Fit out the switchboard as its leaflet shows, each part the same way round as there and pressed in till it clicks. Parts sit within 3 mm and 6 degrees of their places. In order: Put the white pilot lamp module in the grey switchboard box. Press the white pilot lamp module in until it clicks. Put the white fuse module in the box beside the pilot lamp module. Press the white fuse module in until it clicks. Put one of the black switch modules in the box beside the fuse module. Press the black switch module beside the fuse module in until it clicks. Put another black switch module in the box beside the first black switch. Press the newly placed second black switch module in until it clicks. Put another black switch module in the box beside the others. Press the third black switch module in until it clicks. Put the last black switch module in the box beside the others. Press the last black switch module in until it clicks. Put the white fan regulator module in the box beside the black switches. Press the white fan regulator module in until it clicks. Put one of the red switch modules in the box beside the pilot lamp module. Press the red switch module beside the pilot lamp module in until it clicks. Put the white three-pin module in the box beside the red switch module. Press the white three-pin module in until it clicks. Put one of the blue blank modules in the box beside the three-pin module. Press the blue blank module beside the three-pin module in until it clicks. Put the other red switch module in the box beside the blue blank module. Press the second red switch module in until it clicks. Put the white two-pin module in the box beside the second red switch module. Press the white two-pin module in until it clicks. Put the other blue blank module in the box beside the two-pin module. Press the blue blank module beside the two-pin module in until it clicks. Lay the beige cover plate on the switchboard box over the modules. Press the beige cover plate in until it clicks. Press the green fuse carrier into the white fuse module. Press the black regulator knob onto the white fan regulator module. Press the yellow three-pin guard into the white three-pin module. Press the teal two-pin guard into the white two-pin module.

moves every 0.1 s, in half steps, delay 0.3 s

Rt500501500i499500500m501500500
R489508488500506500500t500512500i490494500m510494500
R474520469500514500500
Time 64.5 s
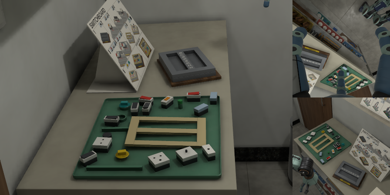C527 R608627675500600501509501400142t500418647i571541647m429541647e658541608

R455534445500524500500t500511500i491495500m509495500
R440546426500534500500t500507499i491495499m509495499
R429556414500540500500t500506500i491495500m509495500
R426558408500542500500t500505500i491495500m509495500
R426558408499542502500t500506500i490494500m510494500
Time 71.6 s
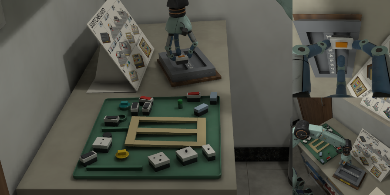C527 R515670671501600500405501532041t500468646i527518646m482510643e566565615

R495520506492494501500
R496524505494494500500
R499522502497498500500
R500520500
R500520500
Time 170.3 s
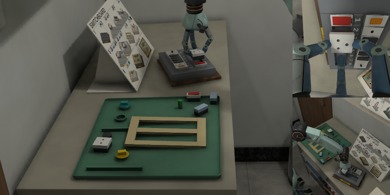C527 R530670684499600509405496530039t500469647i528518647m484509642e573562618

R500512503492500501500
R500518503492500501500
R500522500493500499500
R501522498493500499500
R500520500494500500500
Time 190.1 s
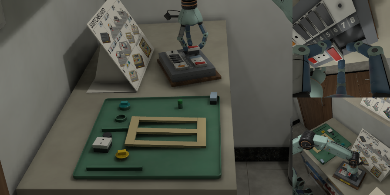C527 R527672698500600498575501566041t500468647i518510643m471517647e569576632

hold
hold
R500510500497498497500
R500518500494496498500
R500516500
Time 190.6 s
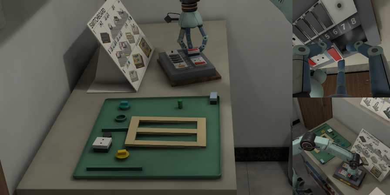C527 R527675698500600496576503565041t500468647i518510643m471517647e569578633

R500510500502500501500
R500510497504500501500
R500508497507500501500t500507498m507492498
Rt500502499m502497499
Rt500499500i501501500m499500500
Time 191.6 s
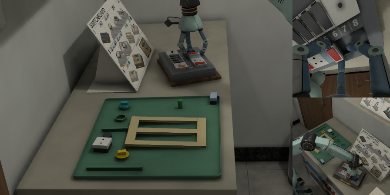C527 R527678698501600497575502567046t500466647i519511643m469518647e568579633

Ri507504502
Rm501499500
R500498500i501500500
R501482498502500501500t500504499i495497499m505497499
R502468494503500505500t500505500i496497500m504497500
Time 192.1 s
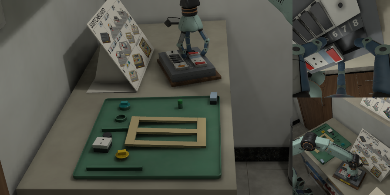C527 R527678698501600497574502567067t500458647i535520647m463522647e568579633

R505466491503500508500t500512500i490494500m510494500
R506474490502502510500t500511500i490494500m510494500
R502486494502500507500t500512500i490494500m511494500
Rt500512500i490495500m511494500
Rt500502500i497498499m503498499
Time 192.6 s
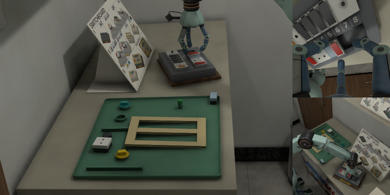C527 R528672696496600499574503567052t500466646i529516647m470517647e570574630

Rt500506498i492496497m508495497
Rt500501500i499499500m501499500
Rt500505499i495497499m505497499
R500508503t500504499i495497498m505497498
R499516504t500499500i500500501m500500501
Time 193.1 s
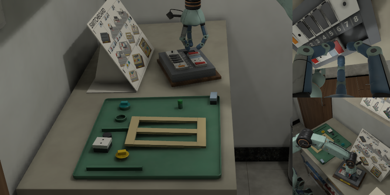C527 R528671696494600500574505567027t500477646i518510645m481511645e572571629

R500520503t500501500i499499500m502499500
R500520500t500498501i502501501m498501501
R501520498t500501500i499500500m501500500
R501526496t500499501i501501501m498501501
R500530497
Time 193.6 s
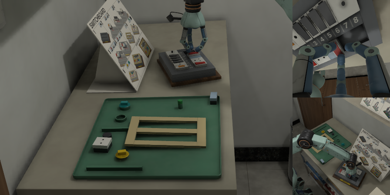C527 R528675697494600500574505567021t500480645i515508645m484509645e571573630

R501532498
hold
hold
R500518500
R499506502
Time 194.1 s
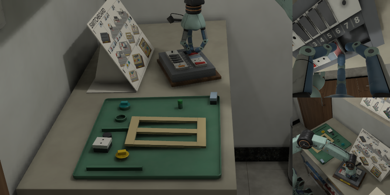C527 R528676696493600500574505567020t500481645i516509646m486509643e571573630

R499492502
R499482502
R500482500m499501501
Rt500501500i501501500m499501501
hold
hold
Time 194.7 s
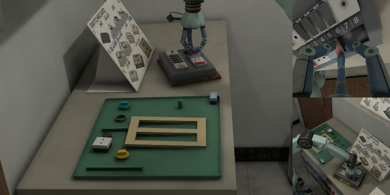C527 R527674696494600499574505567023t500479646i516509646m483509646e571573630

R500506500
R500510500
R500512500
R501514498
R501522498
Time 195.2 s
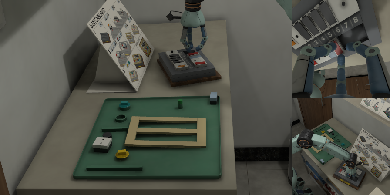C527 R528674696494600500574505567024t500480646i517510646m482510647e571572630

R500532497
R498536499
R499534502
R499536502m498499502
hold
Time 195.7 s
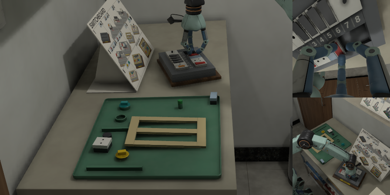C527 R528676696494600500574505567022t500482645i517510646m484511645e571574630

Rm499498502
Rt500497503
R497530500m498498503
R497506500
R492480493501498498500t500487503i507504500m490502503
R475456459504488498500t500472502i518510500m477510502
R455446421506474500500t500478500m481511500
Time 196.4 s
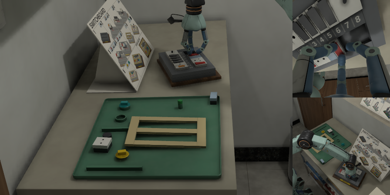C527 R528676696493600499574505567022t500482645i517510646m484511646e571574631

R442462396505464497500t500488499m488508499
R438482389505462497500i506503500m497504498
R436494388505462497500t500501499
R436498388504460495500
R436500385504460495500t500501500
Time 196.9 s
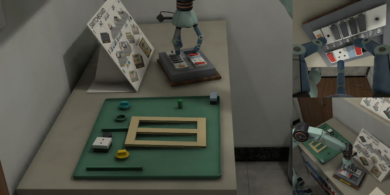C527 R518667678495600502558501581065t500458647i534519646m464520648e569565619

R435500387504460495500
R436502385504460495500
R436502385504460495500
R436500385504460495500
R436500388502460494500
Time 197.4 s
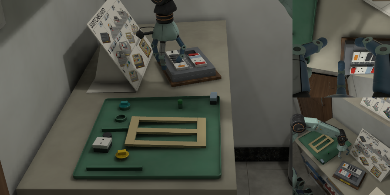C527 R500667647498600506524494597065t500459647i535520646m465521647e563560602

R436500388502460494500
R436502388502462494500
R436502388502462494500
R436502388502460494500
R435502387502460494500
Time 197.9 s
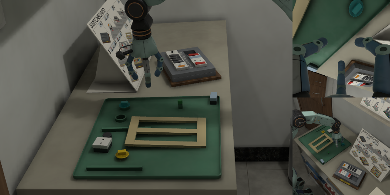C527 R482666616500599510486490598065t500459647i535520646m465521647e556562589

R435502387502460491500
R436504388502460491500
R436508385501460493500
R439518393502464494500
R447532406502468494500
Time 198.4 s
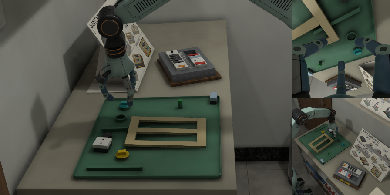C527 R464667584503599514449489586065t500459647i535520646m465521647e544571576

R463542436500478497500
R481544467498488499500
R494528489
hold
hold
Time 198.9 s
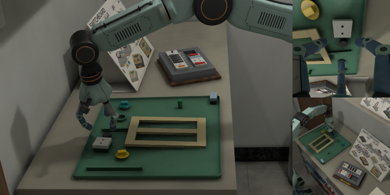C527 R451674560504598517427492568065t500459647i535520646m465521647e532592562

hold
R497510503
R497520503
R497528503502502501500
R499530502
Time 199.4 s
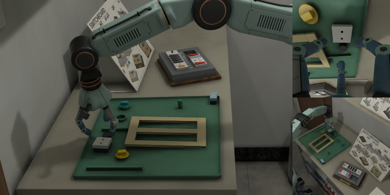C527 R450677560504599517426492567065t500459647i535520646m465521647e531595561

R500526500
R500522500t500506500i495497500m505497500
R502514501t500512500i490494500m510494500
Rt500513500i490494500m510494500
Rt500502500i498499500m502499500
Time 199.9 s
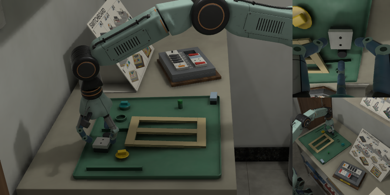C527 R450684560504598517427491568065t500459647i535520646m465521647e530598561

Rt500503498i496496498m502498499
Rt500505497i491493496m505497497
R498496499t500508497i490492496m508495497
R498472499t500510497i489491496m509495497
R502446504i491490497
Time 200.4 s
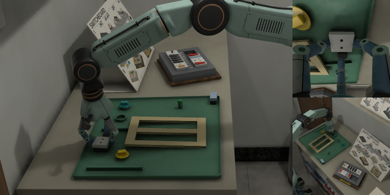C527 R450685560504598517427491568050t500467647i529518647m473516646e530599561

R516430530500496500500
R532430560500494500500i493489497m501500500
R545446588500494500500
R553470603498492499500
R557488611498490499500
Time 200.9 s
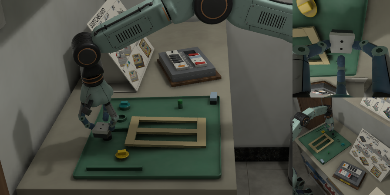C527 R452673565503598517426491566040t500468646i526519646m482510643e533592563

R558496613501490498500i493488496
R559498611501492498500
R558498610500492500500
R555498610500490500500
R557498611501490498500i493487497
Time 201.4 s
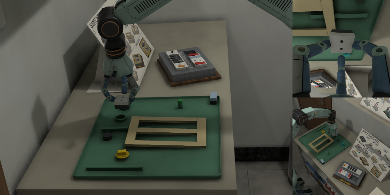C527 R467667594502598517420491560041t500468646i526518646m482511643e544572576

R559500611501490498500
R558500610500492500500
R557500611500492500500
R555498610501490498500
R556500608501490498500
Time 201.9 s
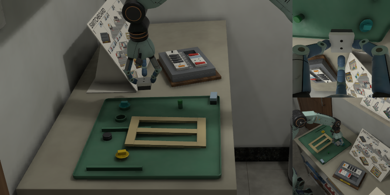C527 R483667624500599517415491552041t500468646i528517647m482511643e554563588

R558500613503490500500
R558500613503490500500
R558500610500492500500
R557500611500492500500
R557498611503490500500
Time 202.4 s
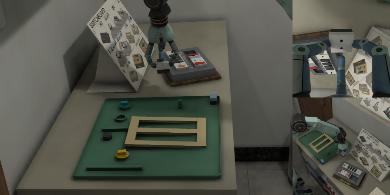C527 R499667655499598517411491544041t500468646i528517647m482511643e561561601

R558500610503490500500
R558500610501492498500
R555504607501492498500
R550506600502492501500
R539512574502494501500
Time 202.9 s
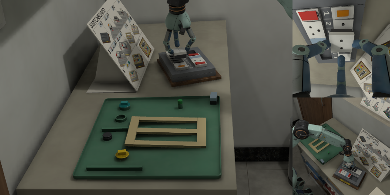C527 R515667686497598517407491536041t500468646i528517647m482511643e566564615

R524516545503496500500
R511512521
R503504505
hold
hold
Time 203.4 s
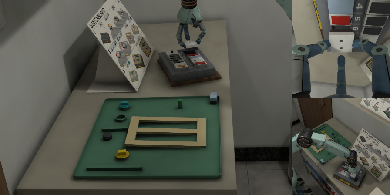C527 R526670706497598518405491530041t500468646i528517647m482511643e570572628

R498506499496500499500
R497512500490502499500
R499518502490502499500
R500522500490500499500
R500522500493500499500
